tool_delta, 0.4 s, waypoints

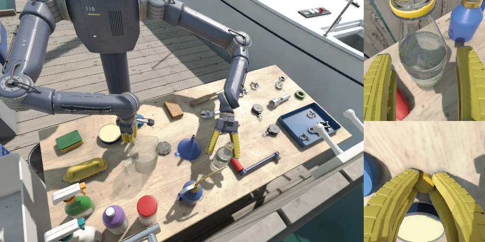R -137 840 498, 0 100 0, -9 0 -100, 18. L 261 742 380, -7 50 -86, -100 0 8, 90. Camera 1748, 10 80 59, 99 -12 0

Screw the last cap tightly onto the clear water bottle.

R500500501500500500492 L500499517501500500499
